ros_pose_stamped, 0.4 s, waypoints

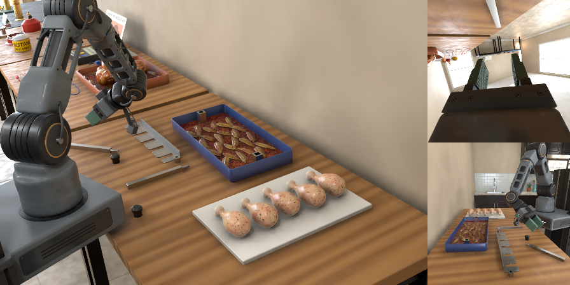R 397 296 124, -28 77 -57, -94 -35 -1, 46. Base. Camera -411 -1056 734, 62 65 -44, 69 -72 -10
pose: {position: {x: 0.3971, y: 0.2956, z: 0.1240}, orientation: {x: -0.729, y: 0.504, z: 0.379, w: 0.267}}
gripper: {position: 0.0463}
base: {forward: 0.0000, left: 0.0000, turn_left: 0.000}

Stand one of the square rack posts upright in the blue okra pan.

pose: {position: {x: 0.3710, y: 0.3607, z: 0.0289}, orientation: {x: -0.729, y: 0.503, z: 0.380, w: 0.265}}
gripper: {position: 0.0270}
